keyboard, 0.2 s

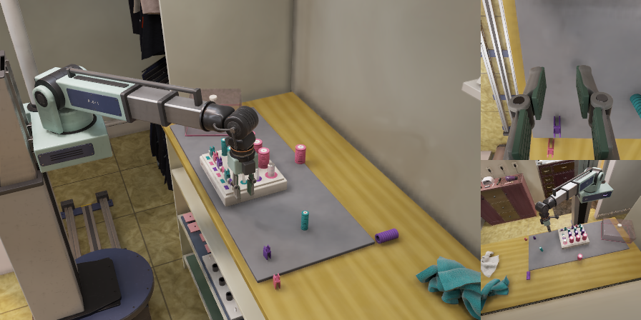R -18 875 1108, 0 100 1, 90 0 43, 30. Base. Camera 1854, -2 57 82, 100 3 0

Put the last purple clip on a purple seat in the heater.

> d16 f5 s43 q1
